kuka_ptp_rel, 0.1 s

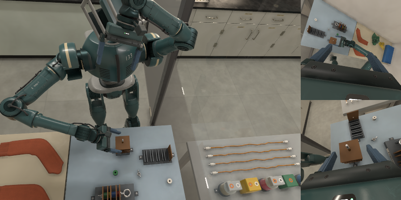R joints 82 55 -99 115 -79 33 -29, 428 -68 164, 15 73 -67, 98 -21 0, 92. L joints 138 9 -64 73 -70 103 78, 342 -47 654, 43 -35 -83, -13 -93 33, 110. Torso joints 477. Base. Camera 805 -149 1153, -49 27 -83, 32 94 12

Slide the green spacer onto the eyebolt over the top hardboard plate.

R: PTP_REL {A1 -1.39, A2 0.82, A3 0.04, A4 -3.44, A5 3.47, A6 0.21, A7 -5.26}
L: PTP_REL {A1 0.00, A2 0.04, A3 0.01, A4 -0.07, A5 0.01, A6 0.03, A7 -0.08}
